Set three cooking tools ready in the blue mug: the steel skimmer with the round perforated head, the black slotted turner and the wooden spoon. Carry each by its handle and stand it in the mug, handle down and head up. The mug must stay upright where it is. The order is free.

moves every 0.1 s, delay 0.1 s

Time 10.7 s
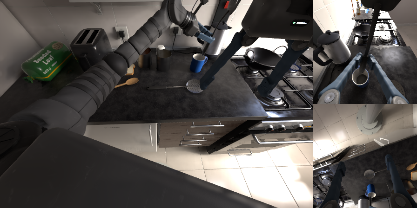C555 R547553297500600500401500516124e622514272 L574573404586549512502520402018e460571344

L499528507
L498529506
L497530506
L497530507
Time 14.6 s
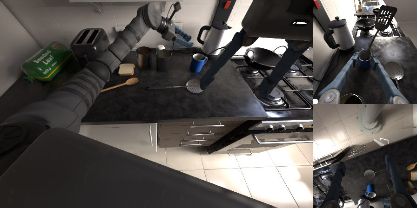C555 R547553297500600500401500516124e622514272 L548579407586549513503521402036e439579342

L495504496500500504500
L490509490499499508500
L484518480498499515500
L480527470496498520505
L476535463496498524500
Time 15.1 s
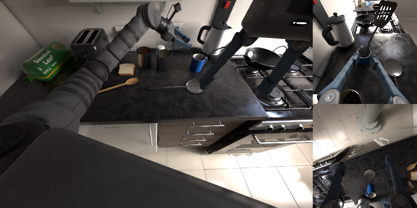C555 R547553297500600500401500516124e622514272 L545582405583555513502520402036e436578343

L473538457495497525509
L471539455495498525500
L471537454495497526504e486487501
L471533456495498526500
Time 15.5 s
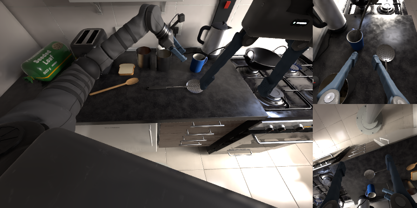C555 R547553297500600500401500516124e622514272 L538593392566574512500516401045e429575343

L471530457495497526500
L471525461495497526500
L472521464495497526500
L474517468495497526500
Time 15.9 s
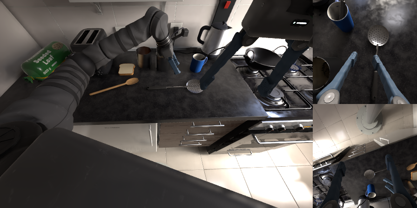C555 R547553297500600500401500516124e622514272 L528603378542590510500511401049e426569343

L476515472495497526500
L478514477495497526500
L480513481495497525500
L484514485495497525500
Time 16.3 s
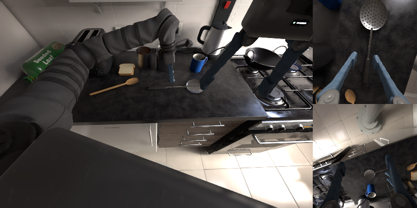C555 R547553297500600500401500516124e622514272 L520608369516599506501506400049e431561346

L487515489495497525500
L491515493496497522500
L494513496497498517500
L496508498498499511500
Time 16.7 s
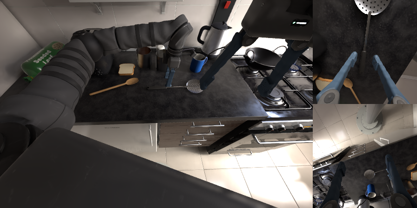C555 R547553297500600500401500516124e622514272 L516613365489599501503501400049e441553347

hold
hold
hold
hold
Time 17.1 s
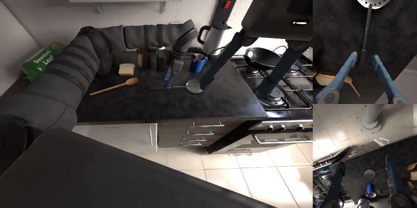C555 R547553297500600500401500516124e622514272 L515615364479598499504500400049e447551347

L500506502500499500500
L500512505500498500497
L500520505
L500524505
L500524502e500519499
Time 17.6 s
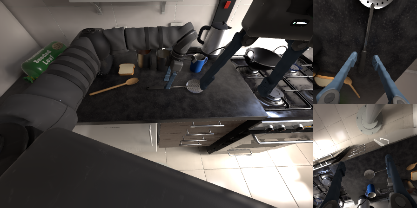C555 R547553297500600500401500516124e622514272 L515618365479598499505500400048e447553347

L500522501
L500516501
L500511500
hold
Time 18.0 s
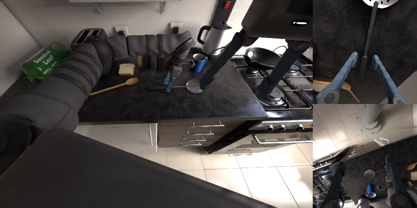C555 R547553297500600500401500516124e622514272 L515625366479598499506500400046e447558347

hold
L500502500500500500490
L500502500500500500490
L500502500500500500490
hold
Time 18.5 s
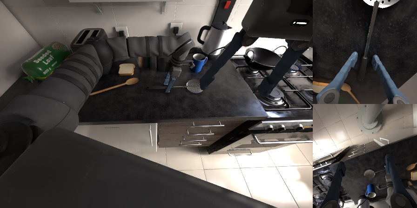C555 R547553297500600500401500516124e622514272 L515626366479598499506500400042e447559347

L500502500500500500465
hold
hold
hold
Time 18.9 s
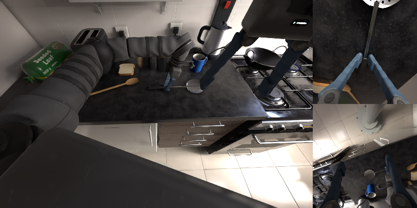C555 R547553297500600500401500516124e622514272 L515627366479598499506500400017e447559347

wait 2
L500493500
L500484500500499499500
L503474501501498494500
L507469501503497488500
L511469502504496482500
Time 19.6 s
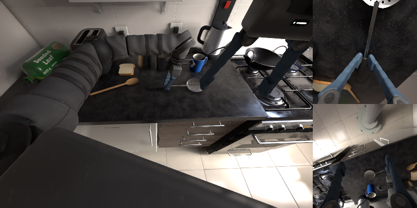C555 R547553297500600500401500516124e622514272 L515623366480598499506500400017e446557347

L513471502505495479500
L515473503505494477500
L517474504506494476500
L520473506506494476500
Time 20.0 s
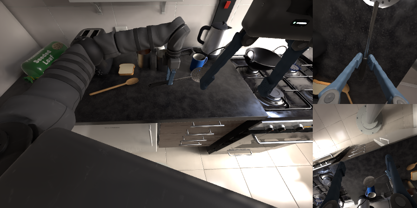C555 R547553297500600500401500516124e622514272 L518615366498600503511503401017e437559346

L522473508506494476500e480524494
L524472510505494477500
L526471511505494477500
L527470514506493476500
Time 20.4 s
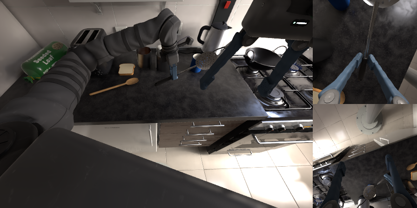C555 R547553297500600500401500516124e622514272 L525605369526596511519506402017e430565345

L528469516506493476500
L529469518506493476500
L530469521506493476500
L532469524505493476500
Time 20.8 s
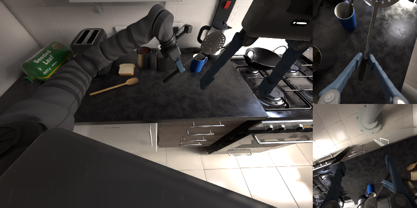C555 R547553297500600500401500516124e622514272 L534596373548585519528505404017e428572343

L532468528506493476500
L532467532505493477500
L531467536506493477500e520527494
L531467540505493477500
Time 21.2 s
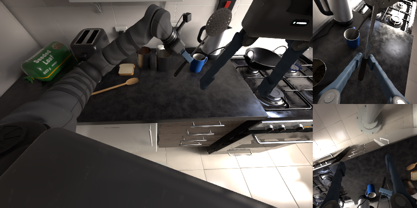C555 R547553297500600500401500516124e622514272 L544586382567569528536502407017e430580341

L530469543505492476500
L528470546505492476500
L526472549505491476500
L523476550504491476500
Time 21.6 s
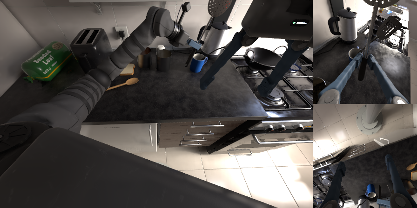C555 R547553297500600500401500516124e622514272 L554576395579549536543496410017e439587340

L520481549504491477500
L515491539503492481500
L509499528502493485500
L505503516501495491500
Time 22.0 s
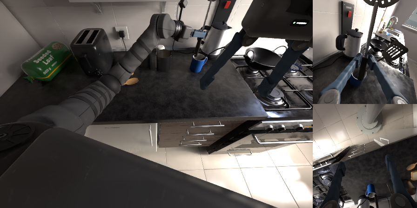C555 R547553297500600500401500516124e622514272 L561569410585527545549488414017e448593337

hold
hold
hold
hold
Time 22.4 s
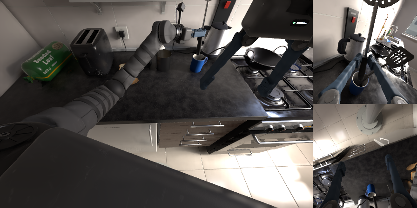C555 R547553297500600500401500516124e622514272 L562570414585520549552485416017e451597334

L503500502500496501500
L505501505499493502500
L507507504499492503500
L505516502
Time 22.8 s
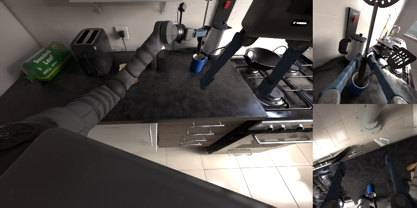C555 R547553297500600500401500516124e622514272 L563570415583521552555485418017e453597334

L503524499
L501528497
L499530495
L498530494
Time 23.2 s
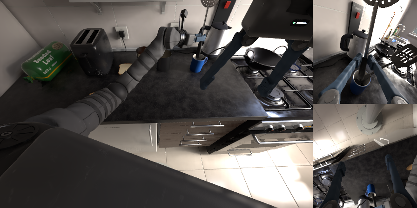C555 R547553297500600500401500516124e622514272 L564577415580523555559486420017e454600333

L498530494
L499530495
L501530496
L501529496
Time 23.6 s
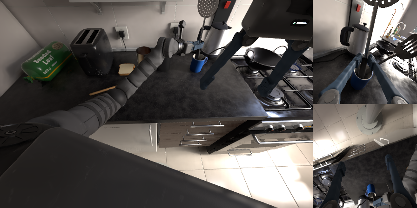C555 R547553297500600500401500516124e622514272 L564586413580523555559486420017e453605329

L502527497
L501523497
L501518498
L501512498
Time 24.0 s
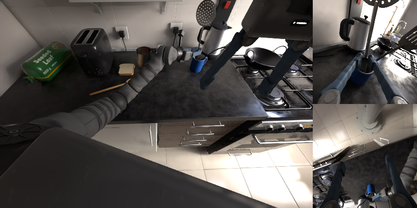C555 R547553297500600500401500516124e622514272 L564595412580523555558486420017e452609326

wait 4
L500501500500500500519
hold
hold
hold
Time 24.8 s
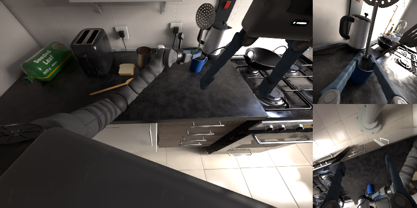C555 R547553297500600500401500516124e622514272 L564597412580523555559486420017e452611325

hold
hold
hold
hold
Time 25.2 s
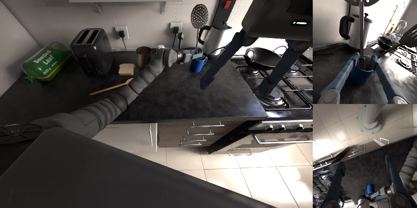C555 R547553297500600500401500516124e622514272 L564597412580523555559486420036e452611325

L498500498
L496499496
L490496493
L483494489
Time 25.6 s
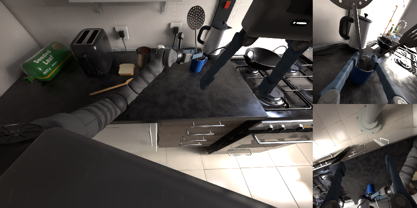C555 R547553297500600500401500516124e622514272 L564596411581523555558486420036e452611325

L473493486
L499500501500500500500
hold
hold
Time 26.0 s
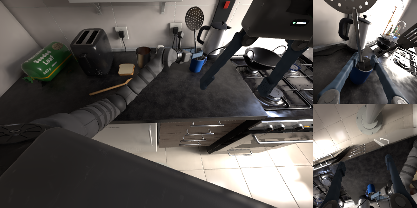C555 R547553297500600500401500516124e622514273 L563595411581522555558486420036e451611325

L498501501
hold
Le496498502
L499501501e487490509
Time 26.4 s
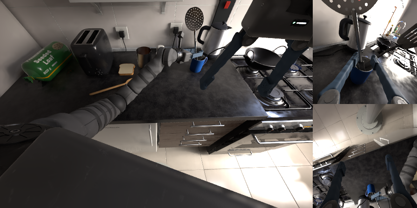C555 R547553297500600500401500516124e622514273 L564595410581522555558486420036e451611325

Le479481516
Le474474521
Le473470522
Le475467522
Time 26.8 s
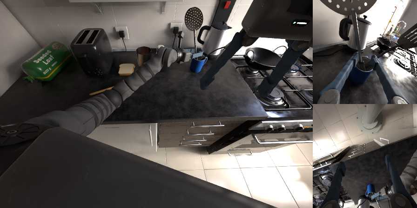C555 R547553297500600500401500516124e622514272 L564595410580522555559486420036e447607328

Le477466521
Le480465519
Le485472515
hold
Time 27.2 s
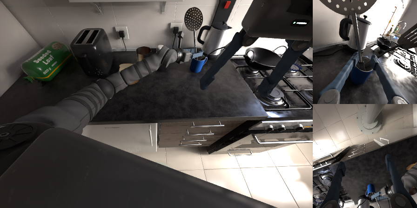C555 R547553297500600500401500516124e622514272 L564595410580522555559486420036e439597335

hold
hold
hold
hold
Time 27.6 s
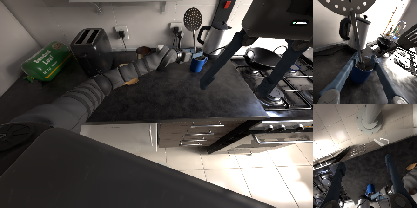C555 R547553297500600500401500516124e622514272 L563595410581522555558486420036e437592337

L497498497
L493496495500500500503
L486491490499502501500
L480486486498504503510
L475479482496507507500
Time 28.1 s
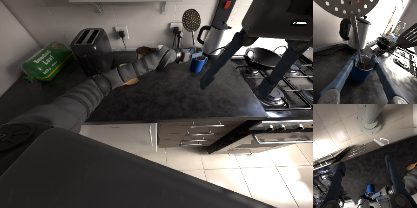C555 R547553297500600500401500516124e622514272 L562594409581523555558486420039e435592337

L472473480494510511500
L472470479493512513500e464433515
L474469480493513514500e471433512
L479472483493512512500
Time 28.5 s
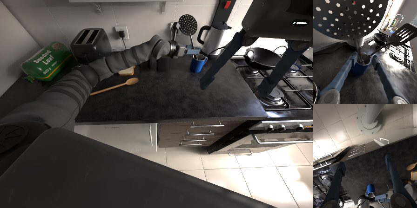C555 R547553297500600500401500516124e622514272 L554586403583532546552487416046e424579340

L485477487495510509503
L491485492496506506503
L495492496498503503503
L498497499499501501503
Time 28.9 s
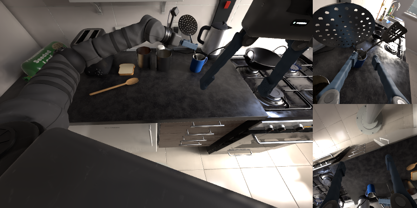C555 R547553297500600500401500516124e622514272 L548579399583544535544487411046e419564342

hold
hold
hold
hold
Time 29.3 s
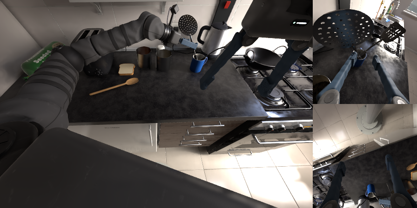C555 R547553297500600500401500516124e622514272 L547578399583545534544487411049e419563342

hold
L490502497500501502500
L480505495499501504500
L469508492497501510500
L463512491494502516500
L459515490492502521500
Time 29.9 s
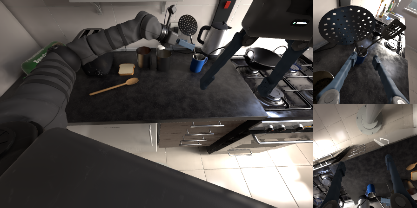C555 R547553297500600500401500516124e622514272 L543579397581548533544488411049e415562341

L454518489491503523500
L449521488491503524500
L444522486491503524500
L440523485491502524500
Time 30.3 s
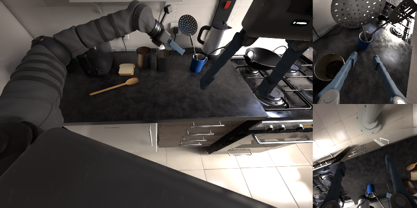C555 R547553297500600500401500516124e622514272 L529584394569568526544490411049e410554340

L437523483491502524500
L434524482491502524500
L431524481490502524500
L430524480490502524500
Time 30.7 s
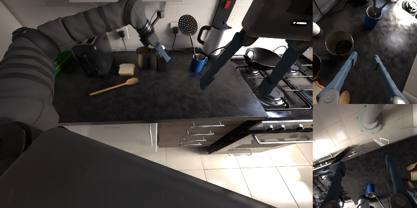C555 R547553297500600500401500516124e622514272 L510592389549585518544493410049e405547338

L429523480491502524500
L430522479491502523500
L429521479491502523500
L429520478491501523500
